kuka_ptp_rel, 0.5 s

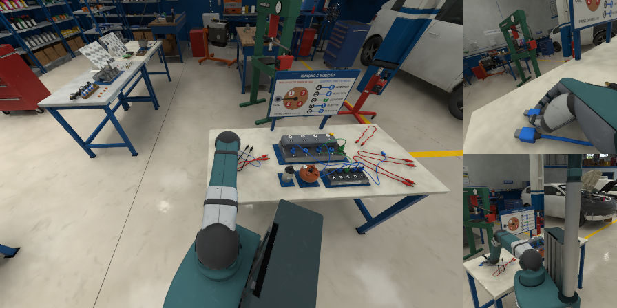R joints 68 77 71 -31 68, 377 -701 811, 74 -37 -56, -44 -90 0, 4, tips 16 34 124, 16 61 125, 6 45 63. Torso joints 673. Base. Head -65 46. Camera -26 100 1626, 29 -62 -72, -90 -43 0

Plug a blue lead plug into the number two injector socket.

PTP_REL {A1 0.02, A2 -3.14, A3 2.66, A4 0.46, A5 -0.01}
GRIP(0.0)
SET_thumb({thumb_x -0.7, thumb_y -14.7, thumb_z 6.8})
SET_index({index_x -2.4, index_y 12.4, index_z 6.6})
SET_middle({middle_x 0.0, middle_y 1.0, middle_z -0.9})
